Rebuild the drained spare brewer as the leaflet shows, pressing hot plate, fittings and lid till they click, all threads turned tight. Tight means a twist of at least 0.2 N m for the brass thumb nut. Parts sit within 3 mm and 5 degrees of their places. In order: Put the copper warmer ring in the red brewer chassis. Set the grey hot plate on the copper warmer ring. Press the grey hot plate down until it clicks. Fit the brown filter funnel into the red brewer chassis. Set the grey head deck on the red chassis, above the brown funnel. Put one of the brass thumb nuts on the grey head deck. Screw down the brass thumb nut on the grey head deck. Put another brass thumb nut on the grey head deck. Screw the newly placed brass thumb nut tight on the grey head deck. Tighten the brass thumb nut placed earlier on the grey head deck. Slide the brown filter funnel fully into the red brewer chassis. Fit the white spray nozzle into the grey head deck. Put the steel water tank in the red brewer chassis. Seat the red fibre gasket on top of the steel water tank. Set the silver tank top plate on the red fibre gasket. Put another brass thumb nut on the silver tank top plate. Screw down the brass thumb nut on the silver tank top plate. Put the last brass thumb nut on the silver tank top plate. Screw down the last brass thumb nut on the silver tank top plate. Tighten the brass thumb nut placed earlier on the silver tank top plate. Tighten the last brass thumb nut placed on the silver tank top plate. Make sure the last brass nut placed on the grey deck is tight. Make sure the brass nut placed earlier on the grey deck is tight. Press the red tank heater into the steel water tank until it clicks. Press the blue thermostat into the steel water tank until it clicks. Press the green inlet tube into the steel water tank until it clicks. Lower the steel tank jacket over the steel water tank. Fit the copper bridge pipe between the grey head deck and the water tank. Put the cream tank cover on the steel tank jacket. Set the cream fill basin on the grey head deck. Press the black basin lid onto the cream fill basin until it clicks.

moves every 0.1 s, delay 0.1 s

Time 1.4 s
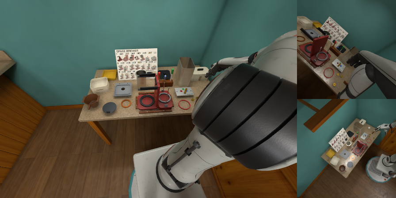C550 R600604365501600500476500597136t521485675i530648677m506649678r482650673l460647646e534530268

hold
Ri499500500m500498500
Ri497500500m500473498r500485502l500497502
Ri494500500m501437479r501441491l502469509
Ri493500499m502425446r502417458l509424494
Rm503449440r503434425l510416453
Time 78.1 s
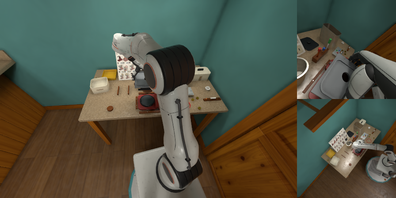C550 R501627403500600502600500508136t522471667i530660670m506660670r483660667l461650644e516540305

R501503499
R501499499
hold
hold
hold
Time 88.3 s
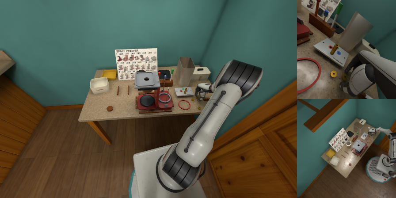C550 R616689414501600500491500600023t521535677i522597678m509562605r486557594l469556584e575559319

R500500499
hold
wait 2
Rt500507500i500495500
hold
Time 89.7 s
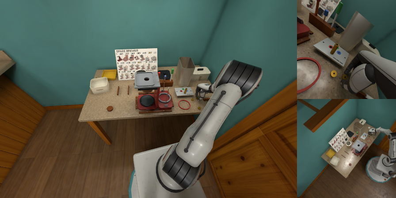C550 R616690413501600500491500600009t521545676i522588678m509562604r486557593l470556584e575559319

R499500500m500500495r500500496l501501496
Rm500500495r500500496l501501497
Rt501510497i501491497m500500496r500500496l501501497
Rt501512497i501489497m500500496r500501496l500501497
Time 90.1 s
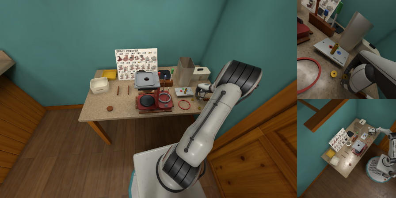C550 R616690414501600500491500600007t522546677i522587678m509562597r486557587l470557578e575559319

R500500499m500500496r500501496l500501497
Rt501511497i501490497m500500496r500501496l500501497
Rt501512497i502488497m500500496r499501496l500501497
R499500499m500501497r499501497l500501497
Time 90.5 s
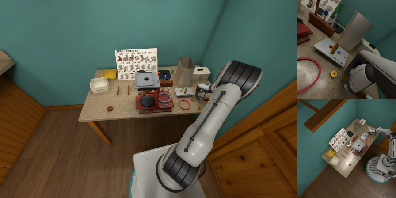C550 R616690414501600500491500600007t522546676i522587678m510562592r486558582l470559574e575559319

Rm500502498r499502498
R499499499m500502498
R499497499
R497491499t501510497i501490497r500502499
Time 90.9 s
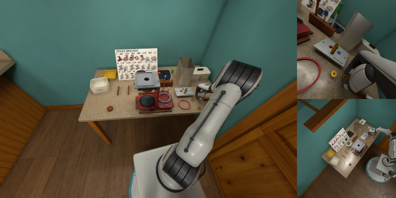C550 R616690414501600500491500600008t522546676i522587678m510564589r486560580l469560572e575559319

R494482498t500506498i500494498
R487475497500499500500t500505499i500495499m500500501r500501501l500499501
R479470495500498500500m500499502r500500502l501499502
R470468494500497500500t501507498i501493498
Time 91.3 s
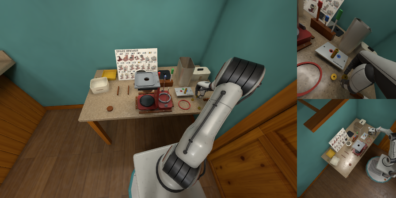C550 R612682413501600500490500600009t521546677i522588678m510564589r486561580l469559573e572555317

R463467492500497500500t501508498i502491497r499500500l501500500
R458467491499497501500t501509498i502490497m499501500r500500499
R457468491499497501500t500510497i501490497m499501499
R457468491499496501500t501512497i501489497r500501499l500501499
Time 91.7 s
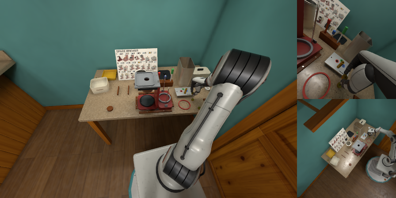C550 R596668410501600501486500599009t522546677i522587678m509564590r486561581l469559573e561545308

R457468491499496501500m500500499
R457468491500497501500i502488497
R457469491500497501500r500500499
R457468491499496501500
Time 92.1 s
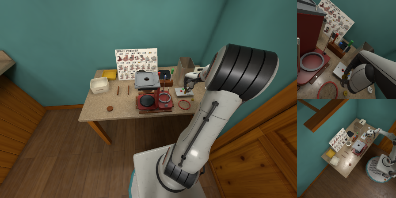C550 R578655406501600501482499598008t522546676i522587678m509564589r486561580l469560572e550537298

R457469492499496501500
R457469492499497501500
R457468491499497501500
R458468491499496501500
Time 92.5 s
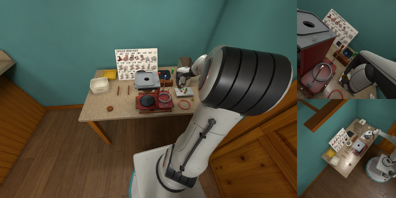C550 R559641402501600501477499597008t522546676i522587678m509564589r486561579l469560572e541532285

R457468492499496501500
R457468492499497501500
R457468492500497501500
R458469492500496501500
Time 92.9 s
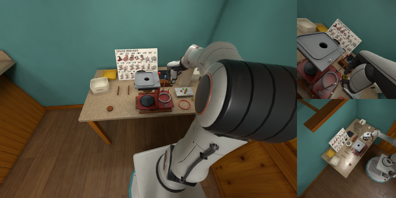C550 R541628399501600501472500596008t522546676i522587678m509564589r486561579l469560572e536530274

R459471492499496501500
R464476493499497501500
R471484494
R480492496500498501500
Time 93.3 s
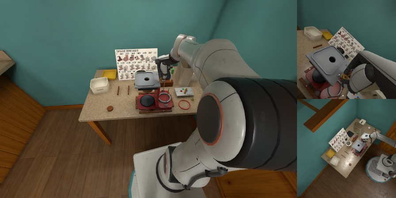C550 R524617395501600500468500595008t522546676i522587678m509564589r486561579l469560572e534530266

R488498498
R495501499
Rt501508498i501492498
Rt500505499i500495499
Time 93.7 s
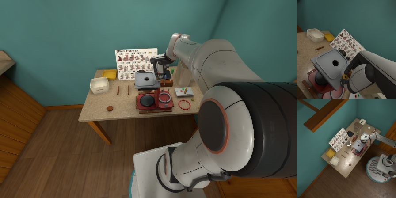C550 R519616394501600500467500594008t522546676i522587678m509564589r486561579l469560572e534530264

R500499499500500501500i500495498m500500502r500499501l501499501
Rr500499502l501499502
Rm500499503
hold
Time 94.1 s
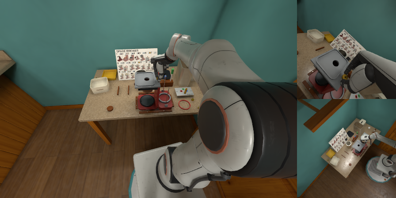C550 R519616394500600500467500594009t521546677i522588678m509564591r486560581l469559574e534530264

R501500500
R502500500
hold
hold
hold
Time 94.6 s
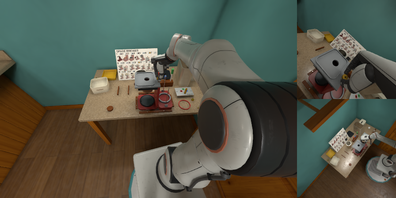C550 R520616394500600500467500594008t521546677i522588678m509563592r486560582l469559574e534530264

R501500499
R502501498500500499500
R502503498
R501504499500500499500
R501504499
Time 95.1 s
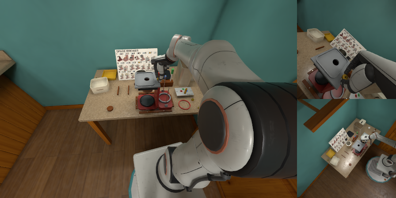C550 R520617394501600500467500594008t521546677i522588678m509563592r486560582l469559574e534530264

R500504500
R500499499r500500501l501500501
Rt501506498i501493498m500501500r499500500l501500500
Rm500501499r499500499
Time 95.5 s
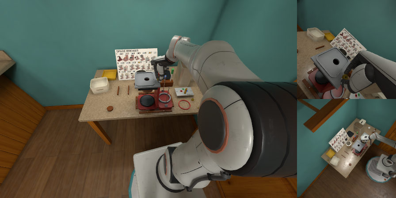C550 R520618394501600500467500594008t521546677i522588678m509563592r486560582l469559574e534530264

Rl500500499
Ri501494499
hold
Rt501505499i501495499r500501499
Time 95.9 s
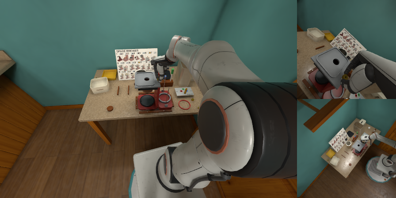C550 R520618394501600500467500594008t521546676i522588678m509563591r485560581l469559574e534530264

R500501500i500495499
R500503500m500500501r500500501l501500501
R500504500
R501504500501500500500
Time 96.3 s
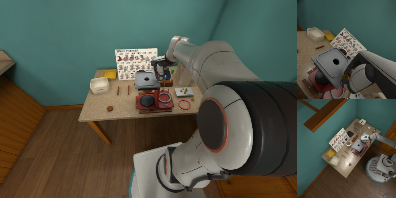C550 R520619394501600500467500594008t522547676i522588678m509563591r485560582l469559574e534530264

R501505500
R500505499
R500499500i501493498
R501498500t500506498r500500499l500500499
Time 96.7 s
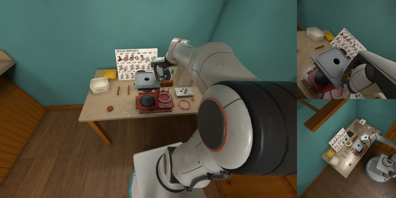C550 R520620394501600501467499594008t522546676i522588678m509563591r485560582l469559574e534530265

Rm500500499r500501498
Rt500507498m500501498l500501498
Ri501493498r500501498
hold
Rt500505499i501495499
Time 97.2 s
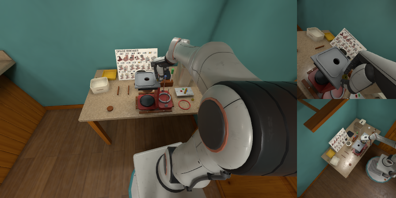C550 R520620394501600501467499594008t522546676i522587678m509564590r486561580l468559572e534530264

R501497499t499505499m500499501r500500501l501499501
R501493499m500499502r500499502l501499502
R501491499
R500491499
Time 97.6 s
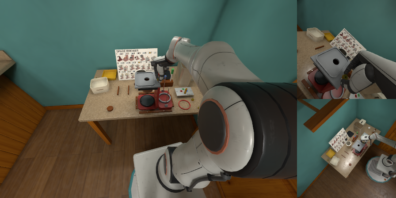C550 R520618394501600501467499594008t521546676i522588678m509563591r486561581l469559573e534530264

R500494500
R500497500
hold
hold
R498500498503500496500
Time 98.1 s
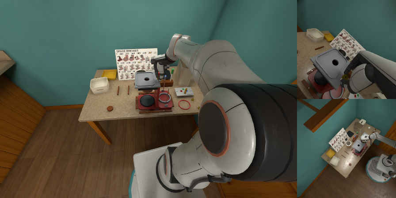C550 R520616394501600501467499594008t521546676i522588678m509563591r486560582l469558574e534530263

R496501497506500492500
R495500496507500490500t501505499i500494498m500500501
R496500496507500490500t502507499i501493498m499500500
Rt502508498i501492498m500501499r500501499l501501499
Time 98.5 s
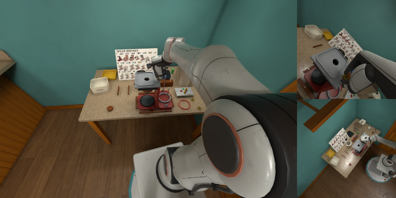C550 R519616394511599508467496594008t521546676i522587678m509563591r486560582l469558574e535531259

R499500499502500498500t501510498i501491498m500501498r500501498
Rt501508498i501492498
Rt500504499i500495499
Rm500499501r500499500l500499501
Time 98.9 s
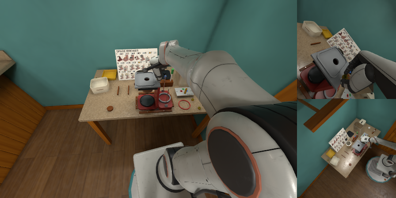C550 R519617393516598512466494594008t522547677i522587678m509564590r486561580l469559573e536531257

R499500500499499499500m500499502r500499501
R498502499
R499504499500500499500
R500505499
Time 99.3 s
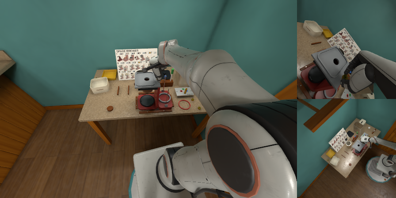C550 R518617393517598512466495594008t522546677i522588678m509563591r486560581l469558574e536531257

R500505500
R501505500
R501499500t501506498i501493498l501500501
Rl501500500
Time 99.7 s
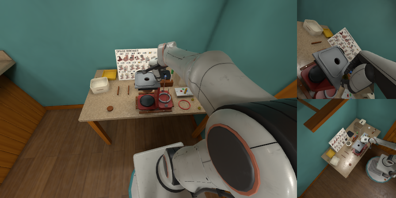C550 R518619393518598512466495594008t522546677i522587678m509563591r486560581l469558574e536531258

Rt500507499m500501499
Ri501493498r499501499
hold
hold
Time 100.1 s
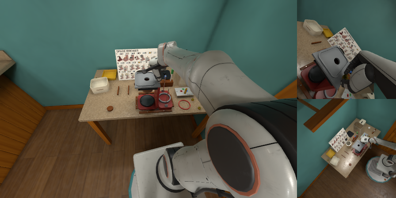C550 R518618393518598512466495594008t521546677i522587678m509564590r486560581l469558574e536531257

Rt501506498i501494498
R500501499m500500501r500499500
R501503499m500499502r500499501l501500501
R501504500
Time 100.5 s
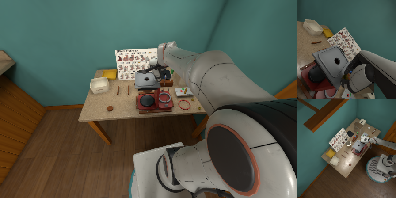C550 R518619393518598512466495594008t521546677i522587678m509564591r485560581l469558574e536531257

R501504500
R500504499500501500500
R500504499
R500504499
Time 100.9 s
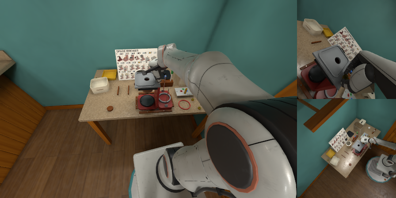C550 R518621393518598512467495594007t521547676i522587678m510563592r486560582l469558575e536531258

R501504499
Rt501507498i501492498m500501500r500500499
R500499500t501507498i501491498m500501498r500501498l500501499
Rt501508498i501490497l500501498
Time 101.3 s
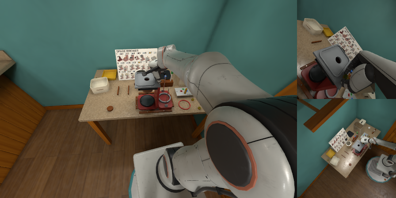C550 R519622393518598512467495594006t521548676i522587678m510563592r486560582l469558575e536531258

Rr500501498
R501499499m500500499
hold
hold
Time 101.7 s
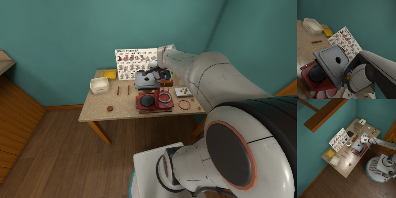C550 R518622393518598512467495594006t521548676i522586678m510564590r486561580l469559573e536531258

Ri501491498
Rt501504499i501496499
Rt500499500i500500499
Ri500501500
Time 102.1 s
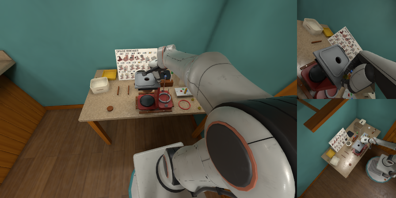C550 R518622393518598512467495594006t522548676i522587678m510564589r486561580l469559573e536531258

Rt500498500i500501500
Rt500498500i500502500
Rt500496500i500502500
Rt500494500i499505500m500500503r500498505l500500503
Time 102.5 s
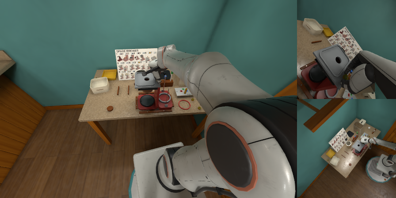C550 R518622393518598512467495594010t521546676i522589678m510564589r486561580l469559573e536531258

Rm499498510r500499506l500499505
R500500500t500497500m499499507r500496506l502496506
Rm500497507r500496506l501497506
R502499500498500503500t500499500i500499500m500498505r500498505l500500504
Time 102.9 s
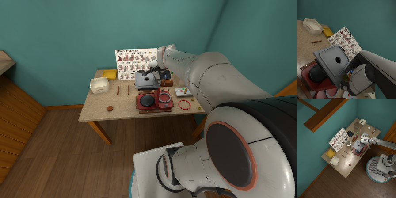C550 R518622393518598512467495594017t521540676i521595678m509562597r486557587l470556579e536531258

R504498501495500507500t500499501m500499505r500500503l500501504
R506497502494500510500r500500503
R506496503493500512500m500501502r500500503
R504497502495500509500m500501502r500501502l501499501
